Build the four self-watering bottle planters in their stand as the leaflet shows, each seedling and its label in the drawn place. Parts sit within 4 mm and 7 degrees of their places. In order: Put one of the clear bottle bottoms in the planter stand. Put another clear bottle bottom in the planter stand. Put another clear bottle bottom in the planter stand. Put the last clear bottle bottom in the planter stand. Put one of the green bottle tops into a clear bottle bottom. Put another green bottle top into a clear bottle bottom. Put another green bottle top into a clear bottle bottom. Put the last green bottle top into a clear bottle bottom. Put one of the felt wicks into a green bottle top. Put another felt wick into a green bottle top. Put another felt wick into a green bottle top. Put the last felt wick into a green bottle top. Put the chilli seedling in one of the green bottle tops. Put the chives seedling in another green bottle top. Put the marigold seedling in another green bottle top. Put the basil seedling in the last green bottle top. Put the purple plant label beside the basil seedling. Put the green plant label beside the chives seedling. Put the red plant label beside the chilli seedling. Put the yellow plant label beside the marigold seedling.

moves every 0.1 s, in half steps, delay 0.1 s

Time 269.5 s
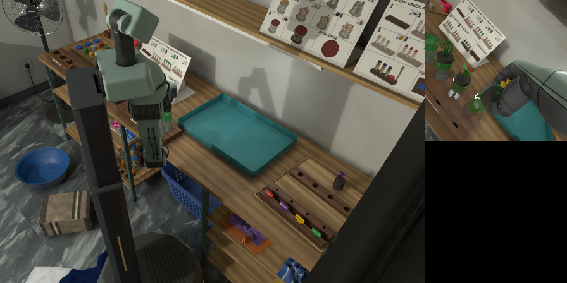C543 R455797641504600508542491590041t518525648i531585650m508586650r486552568e451805549

Rt502510499
hold
hold
hold
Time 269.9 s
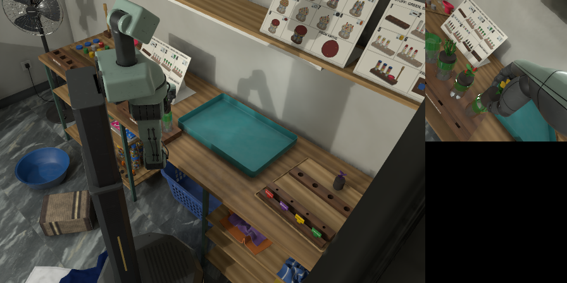C543 R455797641504600508542491590041t520525649i531585650m508586650r486552568e451805548

hold
hold
R500524497500498500500
R500548497499498501500
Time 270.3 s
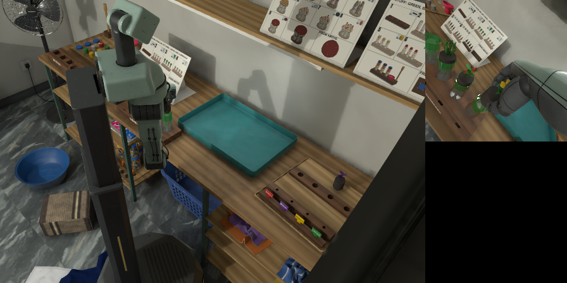C543 R455798641503600509542491590041t520525649i531585650m508586650r486552568e451806546

R500552497
R501544499
R500526500
R500510500
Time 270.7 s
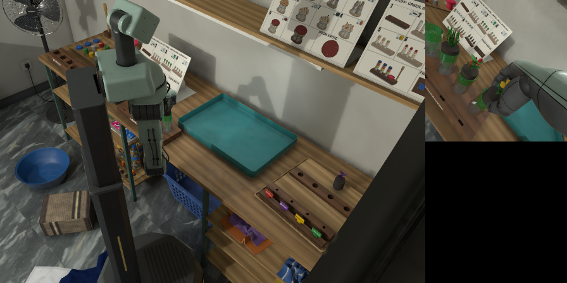C543 R455808641503600507542492591041t520525649i531585650m508586650r486552568e452807540

Rt499510498
hold
hold
hold
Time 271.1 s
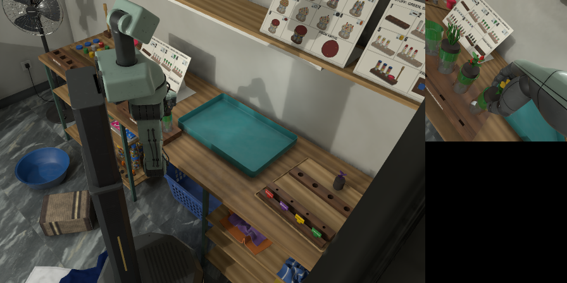C543 R455809641503600508542492591041t519525649i531585650m508586650r486552568e452807540

Rt500505499i500498499m500497499
Rt501500500i500501500m500499500
Rm500501500
Rt500499500m500501500
